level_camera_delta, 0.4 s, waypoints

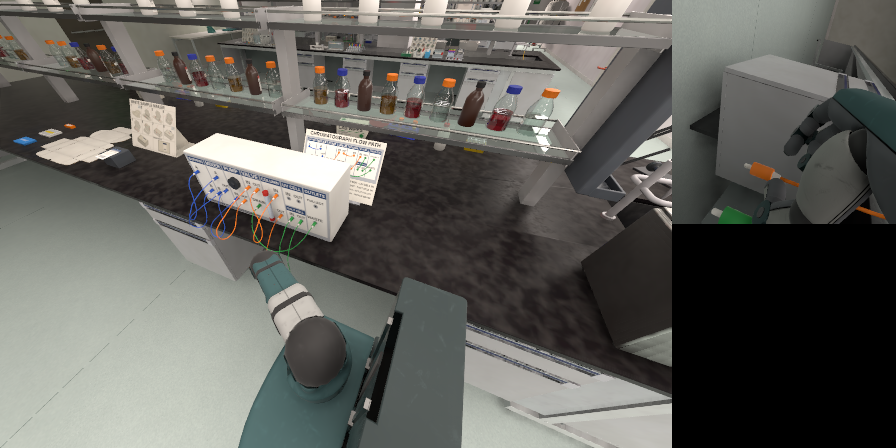R -291 1069 554, 12 54 84, -99 0 14, 16, tips 17 25 106, 17 69 108, 6 44 74. Base. Head -66 46. Camera 1559, 0 72 70, 100 0 0

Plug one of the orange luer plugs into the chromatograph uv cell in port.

R493515535502503501497t500503500i500497500m500500500 B500500500 E501500
